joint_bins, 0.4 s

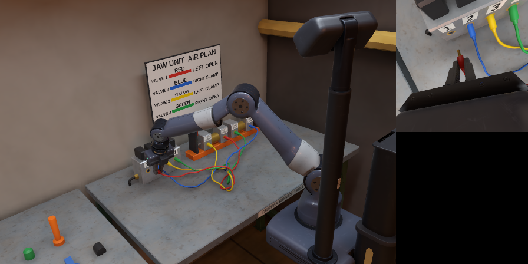R joints -33 51 57 -15 57 44, 615 309 97, 34 -3 -94, -7 -100 1, 14. Torso joints 480. Base. Camera -505 933 868, 72 -54 -43, -63 -78 -7

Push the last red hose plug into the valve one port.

130 145 114 133 122 112 0 128 128 128 128
